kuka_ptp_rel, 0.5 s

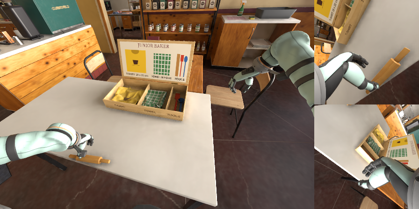R joints 86 35 -34 46 112 -110 -27, 664 -184 1008, 11 -25 -96, 15 96 -23, 20, tips 12 23 105, 18 55 105, 4 56 105. L joints -32 89 12 136 67 -79 77, 289 436 835, -30 19 -93, -95 -19 26, 58, tips 13 -4 105, 18 -75 105, 4 -74 105. Torso joints 219. Base. Head 17 36. Camera 157 28 1346, 68 24 -70, 29 -95 -5

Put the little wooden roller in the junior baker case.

R: PTP_REL {A1 0.01, A2 -0.02, A3 0.00, A4 -0.05, A5 -0.01, A6 0.01, A7 -0.03}
R: GRIP(19.4)
L: PTP_REL {A1 -0.74, A2 -0.70, A3 -0.21, A4 0.26, A5 -0.99, A6 -0.19, A7 0.73}
L: GRIP(57.3)
